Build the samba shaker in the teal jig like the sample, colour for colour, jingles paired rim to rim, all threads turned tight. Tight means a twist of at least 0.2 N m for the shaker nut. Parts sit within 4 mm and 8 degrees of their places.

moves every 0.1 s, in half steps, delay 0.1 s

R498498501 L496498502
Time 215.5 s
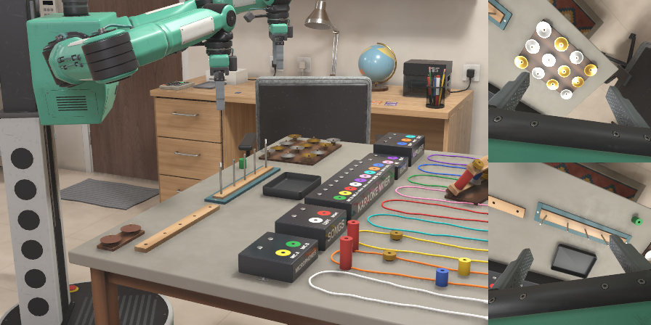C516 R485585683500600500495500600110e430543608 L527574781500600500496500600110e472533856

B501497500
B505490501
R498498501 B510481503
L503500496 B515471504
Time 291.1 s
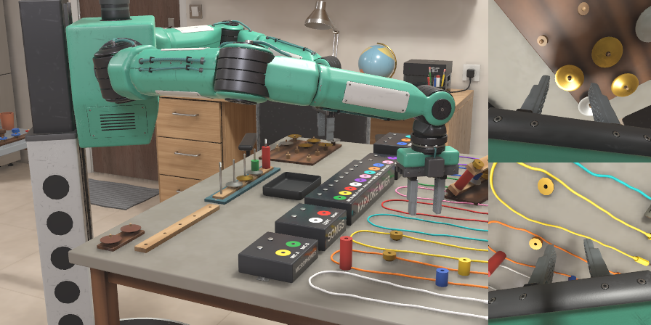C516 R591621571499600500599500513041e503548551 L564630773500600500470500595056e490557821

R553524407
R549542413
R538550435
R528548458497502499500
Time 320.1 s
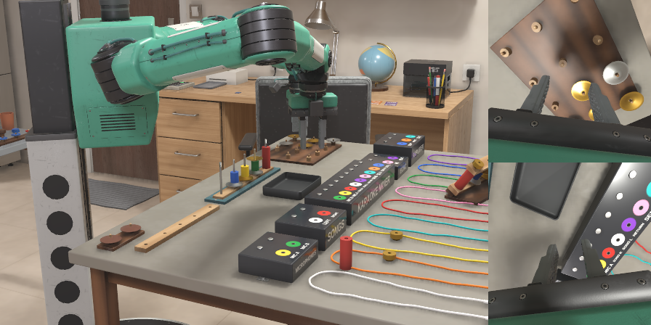C516 R541608656500600500599500512034e515533568 L545626773500600499470501595056e479553830

L526534543e478508515
L514522518
hold
L502504499
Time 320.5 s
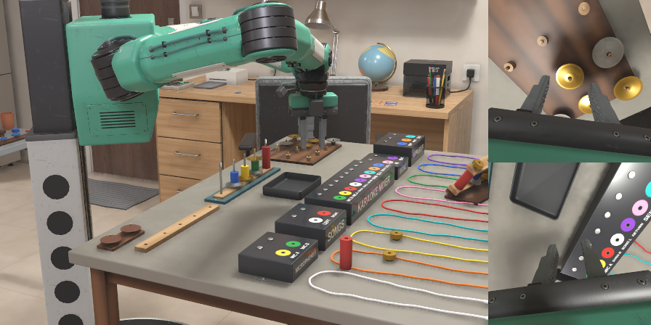C516 R541608656500600500599500512034e515532568 L549631781500600499470501596056e478555831

hold
L504506498
L504518498
L504530498
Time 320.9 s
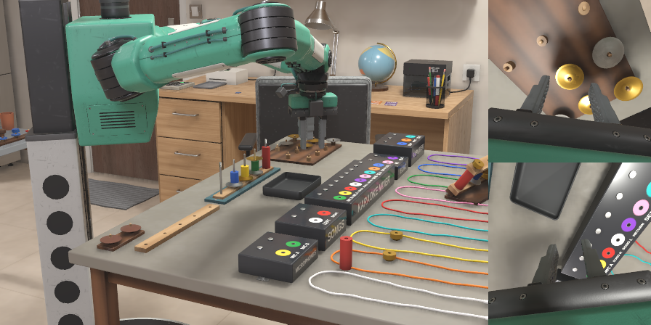C516 R541608656500600500599500512034e515532568 L549631781500600499470501595056e478555831

L502532499
L501530497
L501520497
L504512498
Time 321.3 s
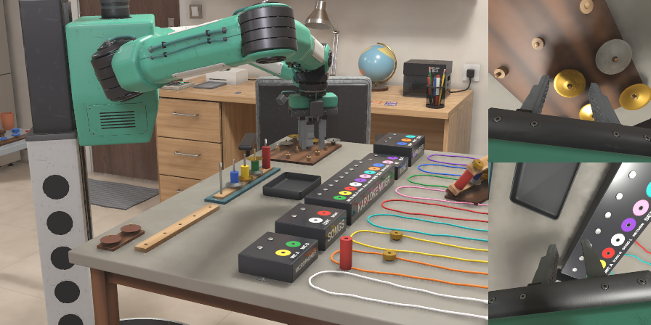C516 R541608656500600500599500512034e515532568 L549637781500600499470501595056e479558831

L504508498
hold
hold
L502502499500500500479
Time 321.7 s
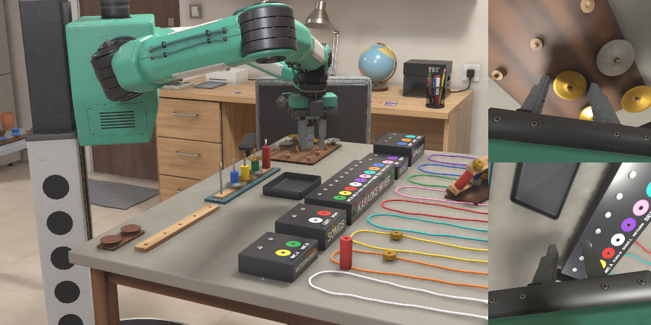C516 R541608656500600500599500512034e515532568 L549638781500600499470501595056e479558830

hold
hold
hold
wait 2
L503468497
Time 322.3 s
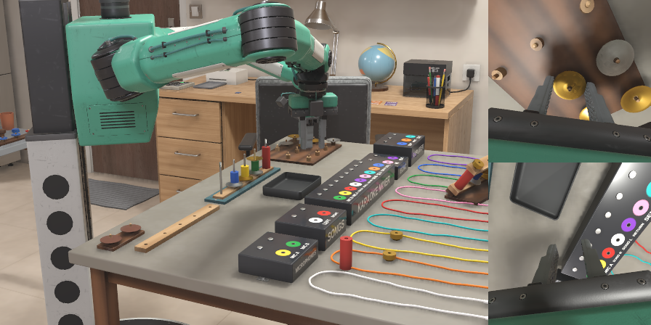C516 R541608656500600500599500512034e515532568 L549638781500600499470501595045e479558831

L498436490
L480440461501498502500e479466513
L462460427501496502500
L454472409501494502500
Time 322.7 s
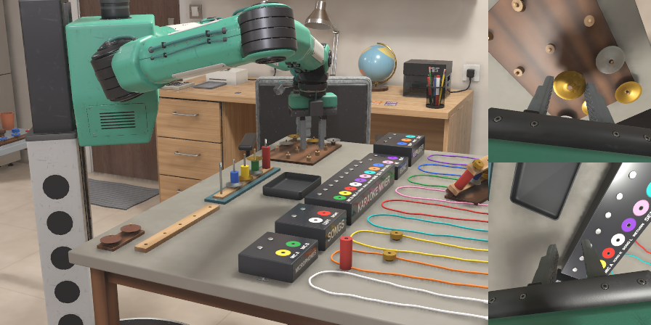C516 R541608656500600500599500512034e515533568 L544626773500600500469500595045e479553831

L453476405500492500500
L451478406500494500500
L451478406500494500500e514480488
L451478406499494503500
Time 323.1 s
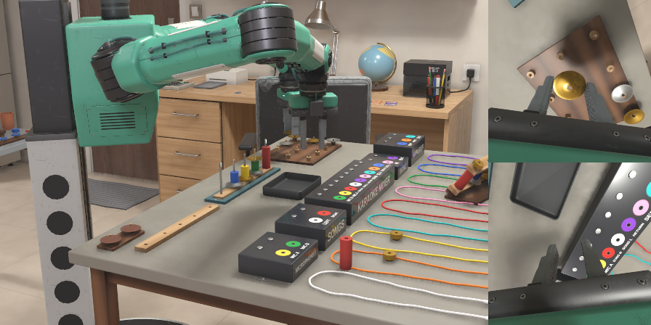C516 R541608656500600500599500512034e515533568 L534621755501600500465500594045e483552828

L453478405499494503500
L453478405500492500500
L451478406500492500500
L451478406498494501500e534480462
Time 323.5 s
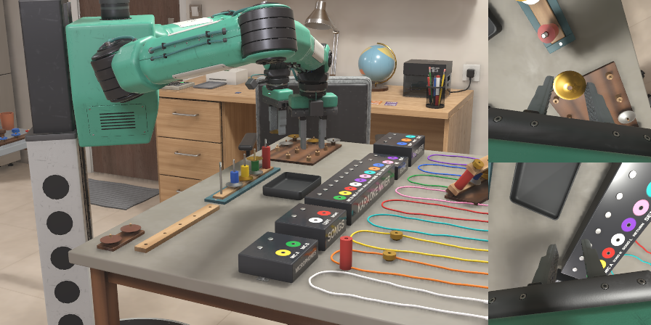C516 R541608656499600500599501512034e515533568 L523616734501600500459500591045e492549819

L451480406499494503500e538476454
L451490406501494502500e542480444
L454504409500494500500
L465520430
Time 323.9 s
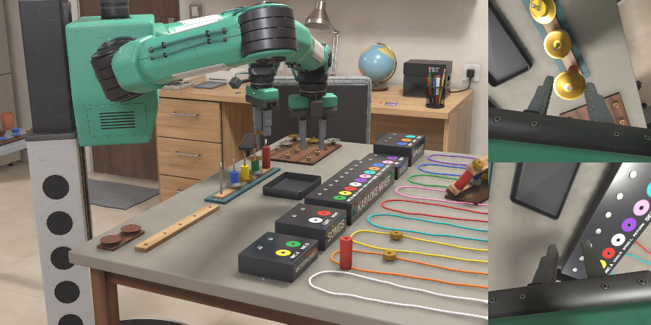C516 R541608656500600500599500512034e515533568 L511612714500600501455500589045e503545805

L478534457
L492526480
hold
hold
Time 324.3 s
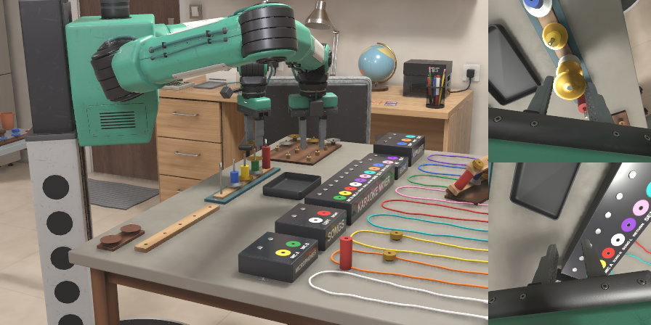C516 R541608656500600500599500512034e515532568 L507617706500600500454500589045e509548796

hold
L504512498
L504522498
L504522498
L503518497
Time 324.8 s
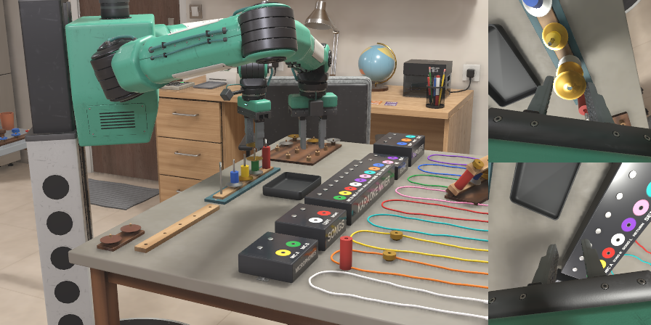C516 R541608656500600500599500512034e515532568 L507619706500600500454500589045e509549796

L503516497
L504518498
L502528499
L502534499
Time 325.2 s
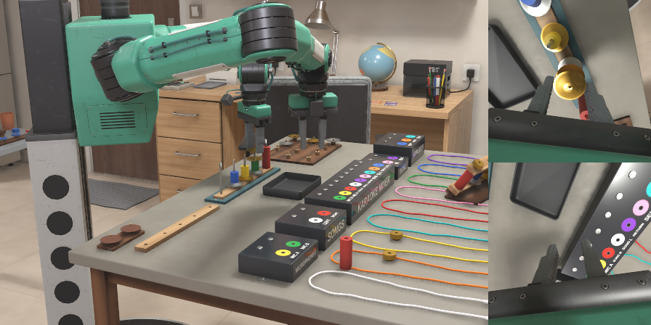C516 R541608656500600500599500512034e515532568 L507622706500600500454500589045e510551795

L503526497
L503514497500500500510
L502506499500500500508
L502504499
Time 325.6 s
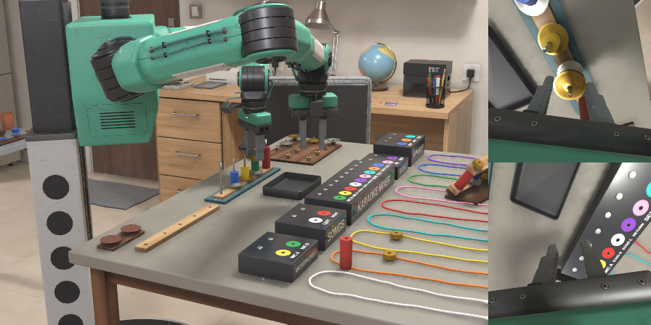C516 R541608656500600500599500512034e515532568 L507627706500600500454500589054e510555795

hold
hold
hold
L503470497e491466515
L505436502500500500503
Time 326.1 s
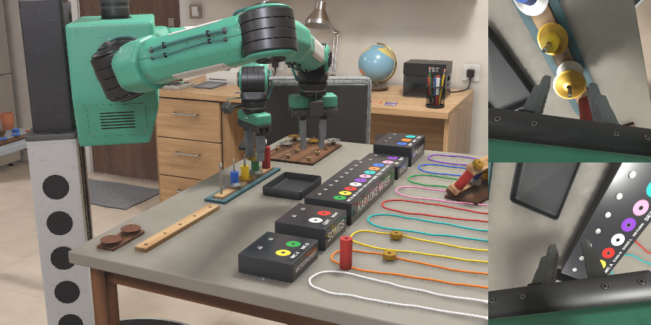C516 R541608656500600500599500512034e515532568 L507627706500600500454500589053e510555795

L518426518500502500500
L536438540
L553472562501504502500
L563504576501506502500
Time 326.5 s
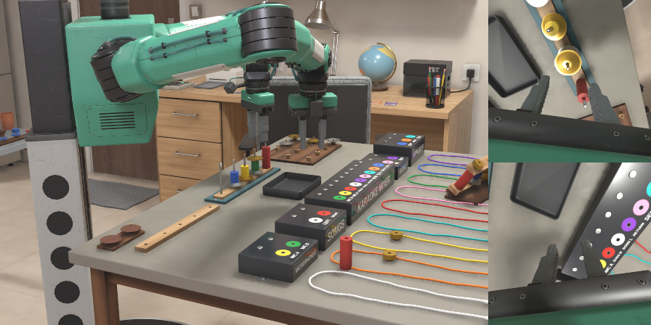C516 R541608656500600500599500512034e515532568 L511613710501600500455501589056e506546800

L565520581
L567522581500504500500e447504565
L567522581502506499500
L568522582502506499500
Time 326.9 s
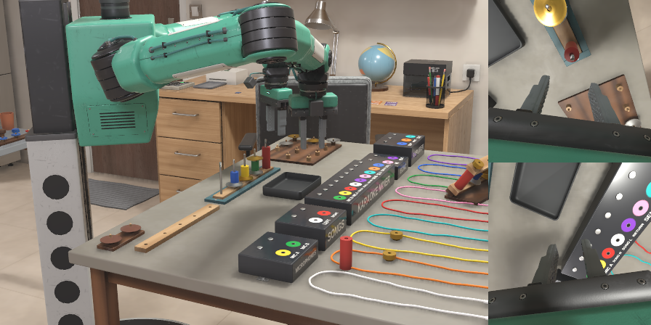C516 R541608656500600500599500512034e515532568 L525614728500600499458501591056e498547813

L568522582500504500500
L568522582500504500500
L567522581502506499500
L567520581502506499500e465502531
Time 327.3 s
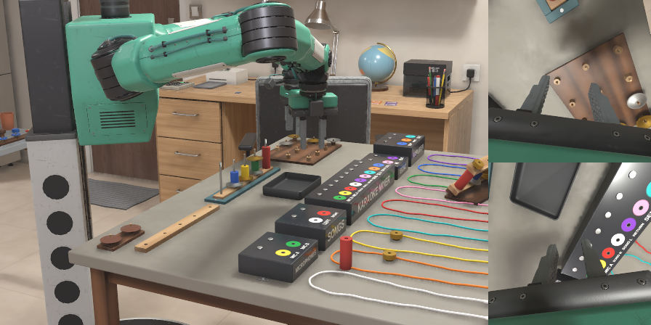C516 R541608656500600500599500512034e515532568 L541619748499600499463500593056e490551821

L567520581500504500500e468500528
L567520581500504500500e473506524
L565522581502506499500e478510520
L566522583502506499500e486504512
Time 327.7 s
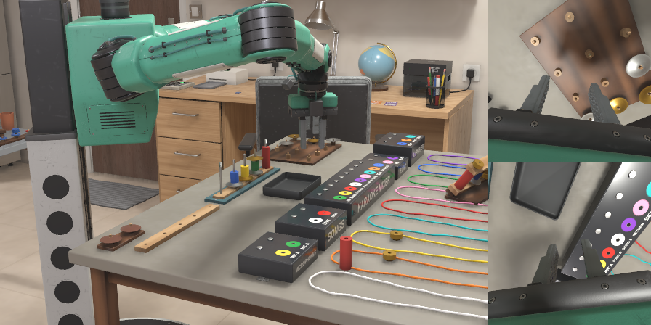C516 R541608656500600500599500512034e515532568 L553622764499600499466501594056e488552823

L567524581502506499500
L566522577
L551524561499502498500
L536526541499502498500
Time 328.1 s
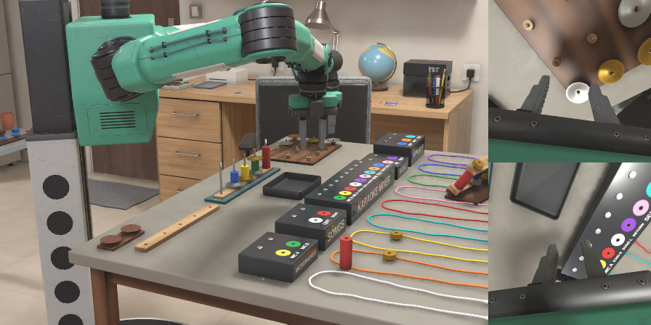C516 R541608656500600500599500512034e515532568 L567627782499600500470500595056e489555822

L519518520502502499500
hold
hold
hold
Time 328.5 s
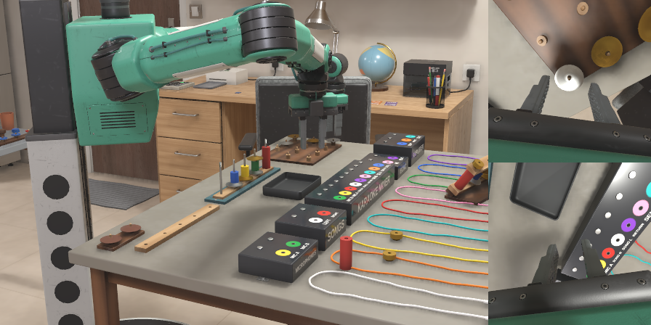C516 R541608656500600500599500512034e515532568 L572630788500600500471500596056e491557821

L504516498
L504528498
L503530497
L503526497
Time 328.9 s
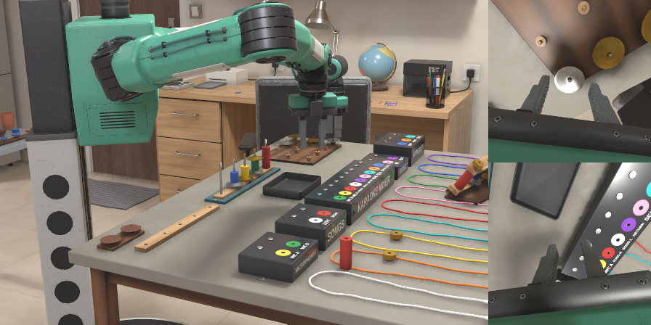C516 R541608656500600500599500512034e515532568 L572633788500600500471500596056e491558821

L503518497
L503512497
hold
L502504499
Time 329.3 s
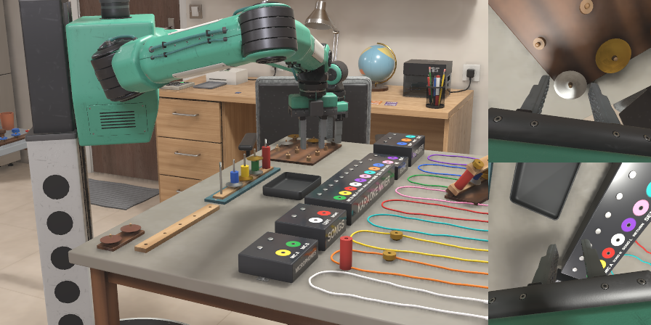C516 R541608656500600500599500512034e515532568 L572636787500600500471500596056e491560820

L502502499500500500479
hold
L502504499
hold
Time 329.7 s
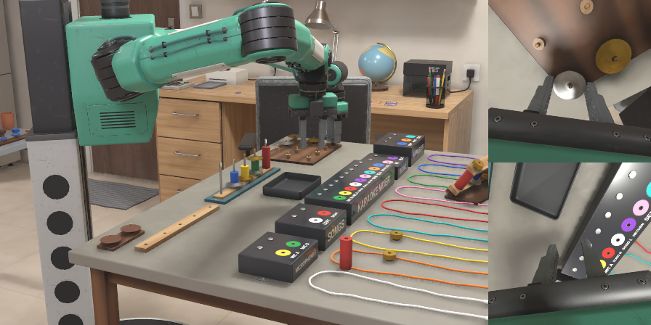C516 R541608656500600500599500512034e515532568 L572636787500600500471500596045e491560820

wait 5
L502506499
hold
hold
L501472497e482478518
L497442493e479462522
L477442464500498500500e474466526
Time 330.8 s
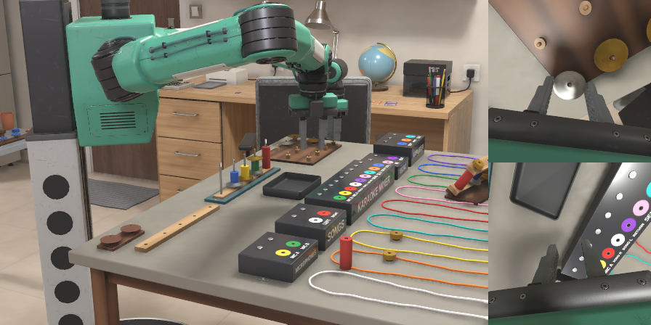C516 R541608656499600500599501512034e515533568 L572632787500600500471500596045e491559821

L453462433500496500500e473472524
L443480418501496502500
L441484414499496503500
L440486412498494501500
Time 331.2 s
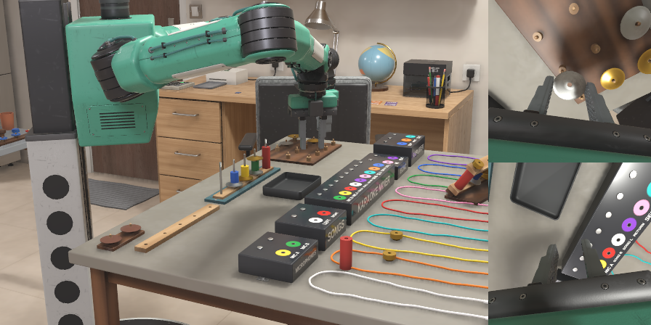C516 R541608656500600500599500512034e515533568 L561624773500600500468500595045e488553823

L439486415
L439486415501496502500e490484508
L440486412501494502500e498480501
L440488412
